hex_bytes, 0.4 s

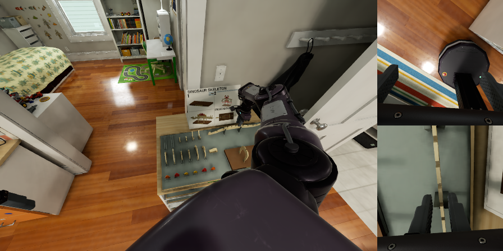R 360 661 612, 0 100 0, -18 0 98, 20. L -447 368 23, 0 100 0, 77 0 64, 110. Base. Head -40 48. Camera 1588, 0 75 67, 100 0 0

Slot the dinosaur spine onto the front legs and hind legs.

80B80A91D800800800D09800800800800800800000800800800800800
